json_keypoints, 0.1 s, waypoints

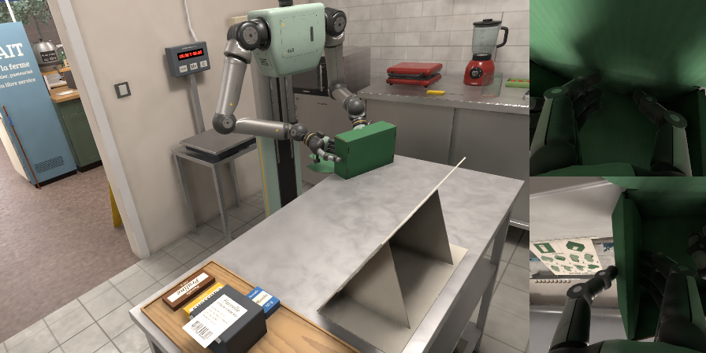R 465 -103 943, 96 9 -25, -9 100 0, 30, tips 0 -9 145, 23 38 147, 0 39 147, -23 41 147. L 463 54 887, 57 -30 -76, 22 95 -20, 45, tips 0 32 145, 23 -31 147, 0 -31 147, -23 -32 146. Base. Camera 1394 -991 1516, -78 45 -44, 55 83 -11
{"right": {"points": [349.2, -114.1, 974.0, 467.1, -128.3, 943.5, 462.4, -78.3, 943.4], "thumb": [0.0, -8.6, 145.2], "index": [23.0, 38.1, 147.2], "middle": [0.0, 39.3, 147.0], "ring": [-23.0, 40.6, 146.5]}, "left": {"points": [393.7, 89.1, 978.8, 469.9, 84.9, 880.7, 455.3, 22.4, 893.7], "thumb": [0.0, 32.5, 145.3], "index": [23.0, -31.2, 146.7], "middle": [0.0, -30.7, 146.7], "ring": [-23.0, -31.5, 146.4]}, "base": [0.0, 0.0, 0.000]}

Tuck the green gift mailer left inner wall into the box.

{"right": {"points": [350.7, -114.1, 975.1, 466.9, -114.7, 942.8, 464.6, -91.4, 942.8], "thumb": [0.0, 17.7, 128.0], "index": [23.0, 19.9, 143.2], "middle": [0.0, 21.1, 144.0], "ring": [-23.0, 22.4, 143.6]}, "left": {"points": [393.2, 87.9, 965.8, 469.7, 87.5, 867.2, 454.4, 21.4, 879.8], "thumb": [0.0, 36.2, 146.0], "index": [23.0, -27.5, 147.9], "middle": [0.0, -31.4, 146.5], "ring": [-23.0, -31.2, 146.4]}, "base": [0.0, 0.1, 0.000]}
